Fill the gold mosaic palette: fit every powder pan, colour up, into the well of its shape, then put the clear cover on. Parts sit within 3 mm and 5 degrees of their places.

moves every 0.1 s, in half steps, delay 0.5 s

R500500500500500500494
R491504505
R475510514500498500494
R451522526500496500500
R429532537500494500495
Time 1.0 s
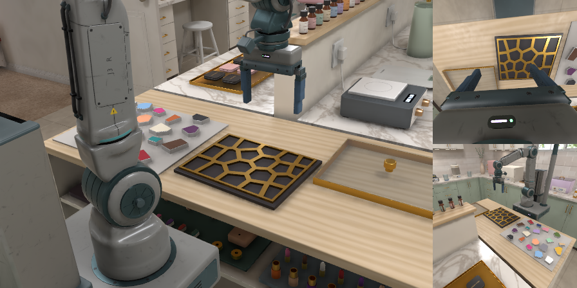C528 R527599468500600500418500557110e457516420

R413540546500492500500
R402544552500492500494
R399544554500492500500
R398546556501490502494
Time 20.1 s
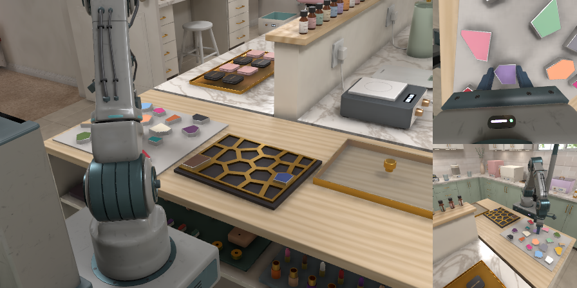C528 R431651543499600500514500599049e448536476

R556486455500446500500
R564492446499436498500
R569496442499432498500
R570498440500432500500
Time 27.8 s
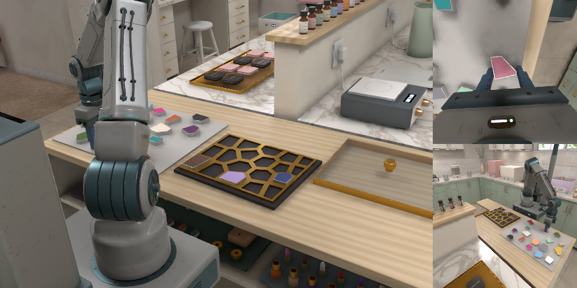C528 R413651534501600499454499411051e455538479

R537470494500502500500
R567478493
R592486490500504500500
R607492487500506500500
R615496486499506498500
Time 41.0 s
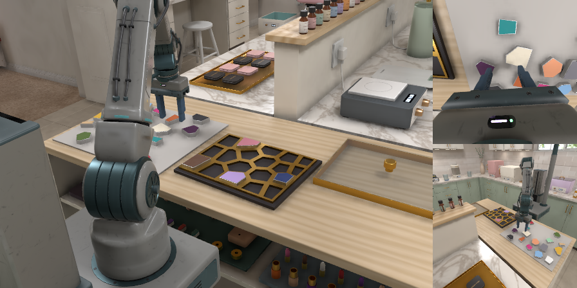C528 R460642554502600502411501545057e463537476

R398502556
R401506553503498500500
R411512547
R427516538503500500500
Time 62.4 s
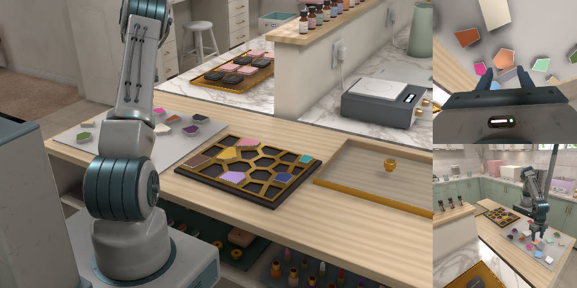C528 R434642576493600505420497440066e461553493

hold
R500498500500500500500
hold
hold
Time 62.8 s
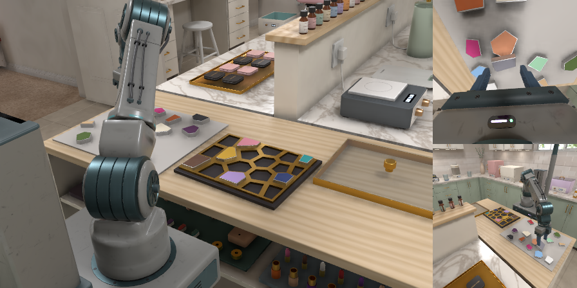C528 R428642580490599507439500421067e460557496

hold
R500502500495498488500
R497506500489498478500
R494510502483496467500
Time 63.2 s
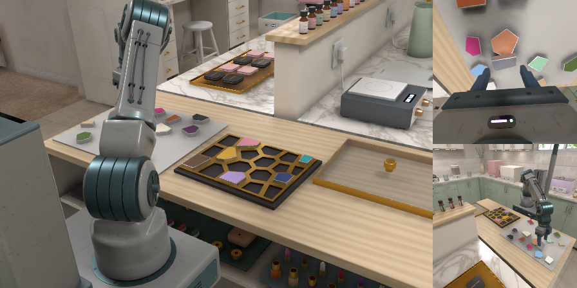C528 R428642581490599507440500420067e460557496

R497510503481494459500
R496508501482496463500
R497508500485498470500
R504514499493498482500
R507520496
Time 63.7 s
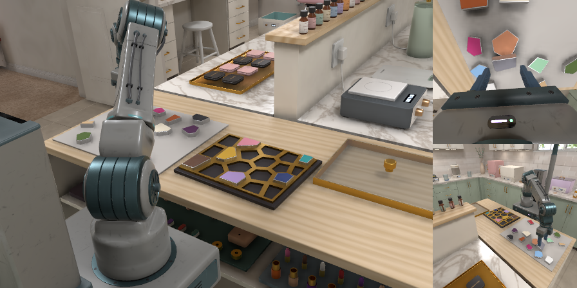C528 R428643581498600503441501419067e456560498

R509518495
R507516496
R505512496
R504506499500500500460
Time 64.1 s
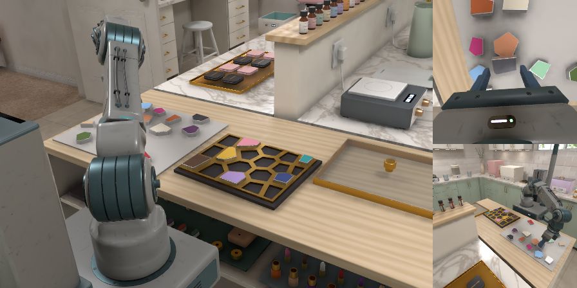C528 R427644581524597491445505417067e441573504

R503502500500500500460
R500502500500500500460
R500500500500500500490
R500500500500500500490
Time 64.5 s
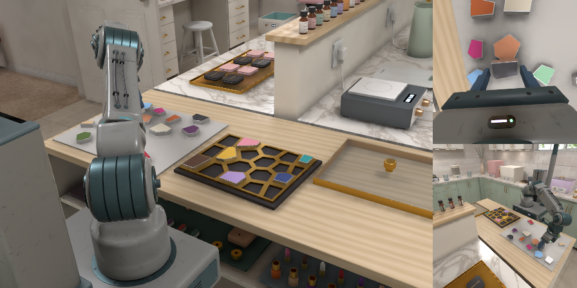C528 R428649580526596490446506416067e441574505

R500490500500500500490
R500482500
R500478500
R502482499
R502490499
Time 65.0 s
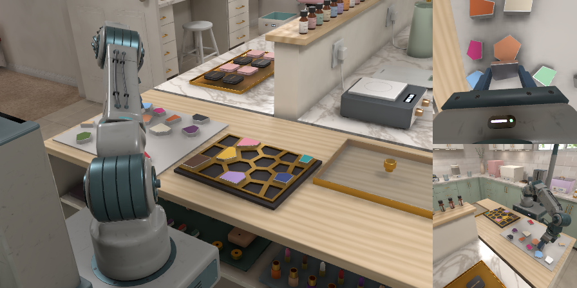C528 R429649580526596490446506416058e441574505

hold
hold
R508492494503510500500
R518486487504524499500
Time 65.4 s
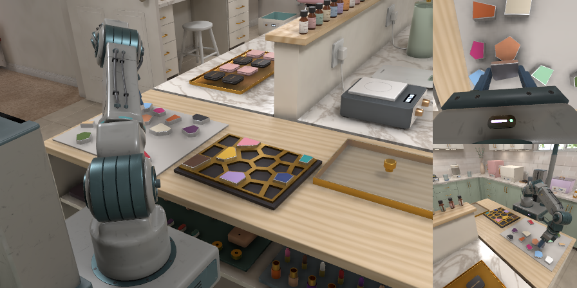C528 R429645580526596490446506416058e441572504

R533486477509538498500
R545492470513552497500
R553494463516562497500
R556496460516566497500
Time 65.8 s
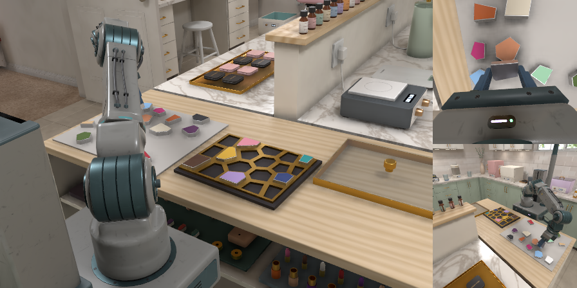C528 R429645580526596490445506417058e441572504

R556498460516568497500
R557498459516568497500
R557500459516568497500
R557500462516568497500
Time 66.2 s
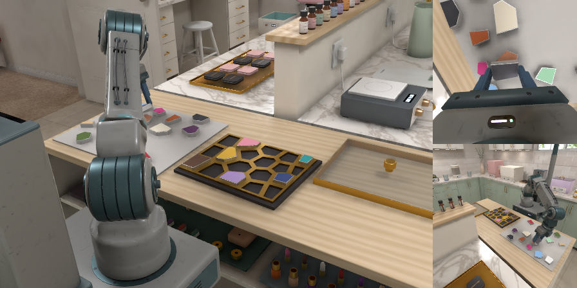C528 R437643575525596490421514440058e446564500

R557498462515570495500
R558498461513570497500
R558500461513568497500
R558500461513568497500
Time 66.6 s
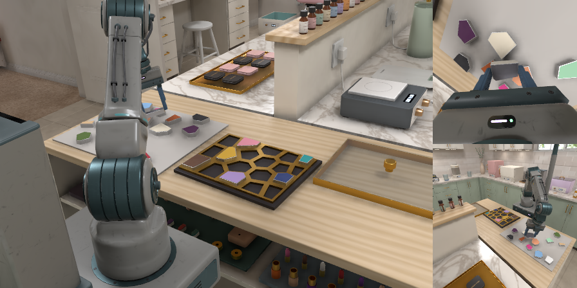C528 R450643566522597490403521489058e451552492

R556498460513568497500
R557498459513570497500
R558500461512570498500
R558500461510568497500
